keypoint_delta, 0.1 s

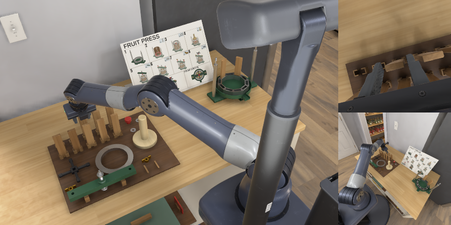R -387 917 963, -20 91 36, 88 0 47, 43. Base. Camera 1041, -3 68 73, 100 4 0

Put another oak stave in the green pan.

R500500500522500512478500488 B500500500
